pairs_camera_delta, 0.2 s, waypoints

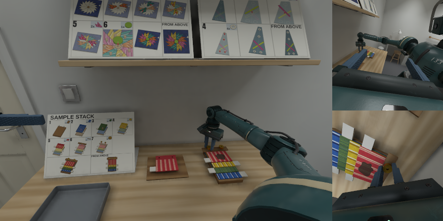R 239 201 718, 0 93 37, -70 -27 66, 25. L -256 41 211, 98 -1 20, 19 36 -91, 110. Base. Camera 535, 0 -92 -39

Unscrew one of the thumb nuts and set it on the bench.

R: position x=+0 y=-2 z=-1 rotation rx=+0.0 ry=+8.4 rz=+3.6 grip=+10 | L: position x=+0 y=+0 z=+0 | base forward=+0 left=+0 turn_left=+0.0
